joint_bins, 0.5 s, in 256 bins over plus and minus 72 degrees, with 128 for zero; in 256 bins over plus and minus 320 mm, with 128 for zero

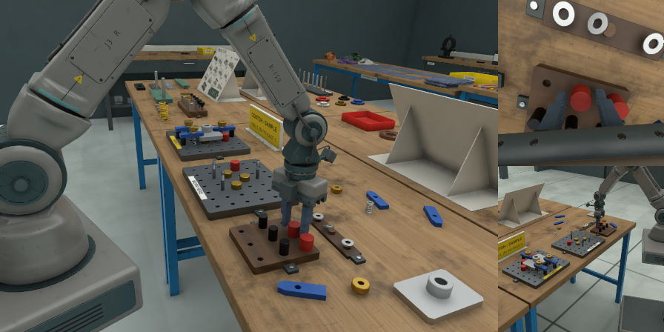R joints 14 35 -10 110 10 36 -31, 505 -182 44, 0 0 -100, -1 -100 0, 40. Torso joints 540. Base. Camera -43 -583 460, 65 65 -39, 72 -70 3

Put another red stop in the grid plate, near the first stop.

128 128 128 128 128 128 128 0 128 128 128 128
